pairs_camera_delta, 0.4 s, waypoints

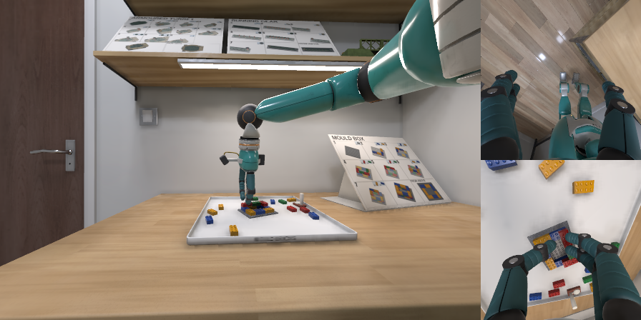R 21 114 485, -2 98 19, -14 -19 97, 13, tips 0 -16 144, 12 15 146, -12 14 146. L -377 -58 59, 0 100 0, 70 0 72, 126, tips 0 75 145, 12 -74 147, -12 -74 147. Base. Head -46 0. Camera 162, 0 -100 0

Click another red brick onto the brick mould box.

R: position x=+0 y=+23 z=+1 rotation rx=+1.5 ry=+1.2 rz=-5.2 grip=-5 thumb thumb_x=+0 thumb_y=+2 thumb_z=+0 index index_x=+0 index_y=-1 index_z=+0 middle middle_x=+0 middle_y=-3 middle_z=+0 | L: position x=+0 y=+0 z=+0 | base forward=+0 left=+0 turn_left=+0.0 | head pan=+0.1 tilt=+0.0
